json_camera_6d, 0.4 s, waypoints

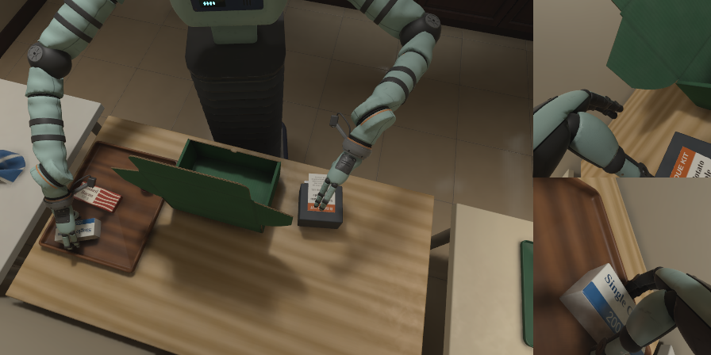R -549 154 893, -22 42 88, 14 91 -39, 73, tips 13 -3 105, 18 82 105, 3 82 106. L 149 33 753, -11 58 80, 50 -67 56, 81, tips 13 10 103, 20 -89 104, 5 -89 105. Base. Camera 903, -2 -39 -92
{"right": {"position": [-0.549, 0.154, 0.893], "rotation": [0.965, -0.040, 0.260, 0.143, 0.909, -0.392], "gripper": 0.073, "thumb": [0.013, -0.003, 0.105], "index": [0.018, 0.082, 0.105], "middle": [0.003, 0.082, 0.106]}, "left": {"position": [0.149, 0.033, 0.753], "rotation": [-0.860, -0.463, 0.214, 0.497, -0.666, 0.556], "gripper": 0.081, "thumb": [0.013, 0.010, 0.103], "index": [0.020, -0.089, 0.104], "middle": [0.005, -0.089, 0.105]}, "base": [0.000, 0.000, 0.000]}

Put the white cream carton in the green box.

{"right": {"position": [-0.549, 0.156, 0.899], "rotation": [0.965, -0.040, 0.260, 0.143, 0.909, -0.391], "gripper": 0.067, "thumb": [0.013, 0.001, 0.105], "index": [0.018, 0.077, 0.105], "middle": [0.003, 0.077, 0.106]}, "left": {"position": [0.149, 0.033, 0.753], "rotation": [-0.860, -0.463, 0.214, 0.497, -0.666, 0.556], "gripper": 0.081, "thumb": [0.013, 0.010, 0.103], "index": [0.020, -0.089, 0.104], "middle": [0.005, -0.090, 0.105]}, "base": [0.000, 0.000, 0.000]}
